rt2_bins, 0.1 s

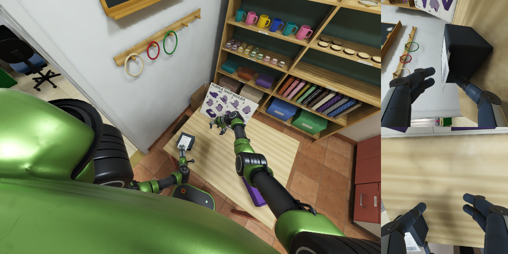R 621 22 929, -3 9 -100, -14 -99 -9, 70, tips 0 -44 145, 12 43 147, -12 43 146. L 396 220 876, 88 47 -11, -10 -5 -99, 36, tips 0 27 146, 12 -26 147, -12 -26 147. Base. Camera 95 26 1812, 46 19 -86, 38 -93 0

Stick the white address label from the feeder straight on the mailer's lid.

0 128 128 128 128 128 128 113 128 128 128 128 128 128 128 128 128 128 128 129 128 128 128 186 128 126 128 128 130 128 128 130 128 128 128 128
